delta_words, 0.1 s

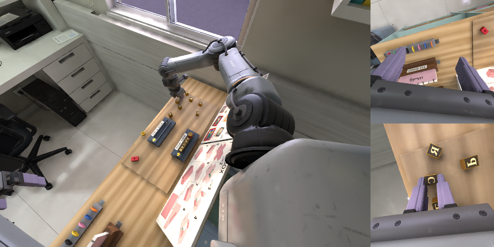R -32 758 643, 21 93 29, 80 0 -60, 21. L -470 466 39, 1 100 6, 83 -4 56, 94. Base. Head -81 60. Camera 796, 0 87 50, 100 0 0

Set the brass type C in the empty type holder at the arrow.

R left 1 up 32 near 2 ccw 1 close 21 B500500500
